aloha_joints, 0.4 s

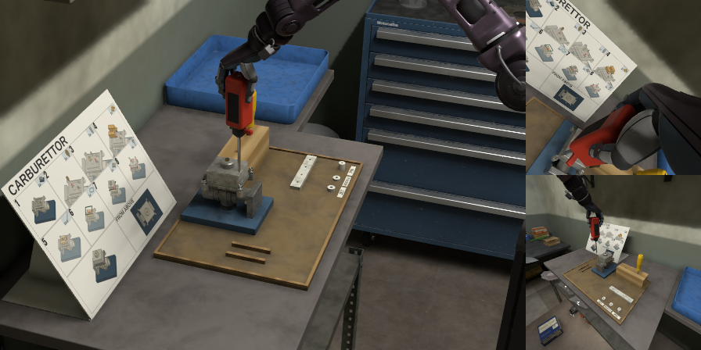R joints 14 136 -84 90 122 -20 48, 103 -698 1227, -1 2 -100, 3 -100 -2, 35, tips 18 15 104, 16 63 105, 2 61 105, -11 59 102, -23 58 92. Torso joints 843. Base. Camera 1508 -37 2002, -78 -34 -53, -40 92 1
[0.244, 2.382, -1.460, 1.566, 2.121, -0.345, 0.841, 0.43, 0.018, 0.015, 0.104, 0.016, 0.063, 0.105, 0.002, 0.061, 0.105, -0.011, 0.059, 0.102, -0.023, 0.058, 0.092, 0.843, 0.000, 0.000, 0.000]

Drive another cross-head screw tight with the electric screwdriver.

[0.193, 2.366, -1.477, 1.598, 2.100, -0.277, 0.900, 0.25, 0.014, 0.057, 0.085, 0.017, 0.035, 0.095, 0.003, 0.049, 0.101, -0.010, 0.053, 0.101, -0.023, 0.058, 0.092, 0.843, 0.000, 0.000, 0.000]
